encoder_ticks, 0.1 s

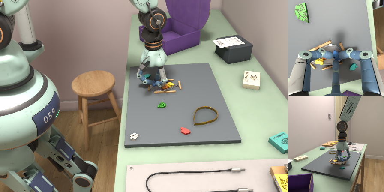R joints -29 37 112 -7 25 -103, 383 228 34, 0 1 -100, -74 67 1, 17, tips 0 -17 132, 14 8 133, -14 8 133. Torso joints 291. Base. Camera 559 -568 570, -22 78 -59, 97 23 -6
1718,2474,3322,1967,2330,879,17,0,-17,132,14,8,133,-14,8,133,291,0,0,2048

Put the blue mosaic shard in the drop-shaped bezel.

1717,2476,3321,1967,2329,879,2,0,-14,130,8,5,129,-9,5,129,291,0,0,2048
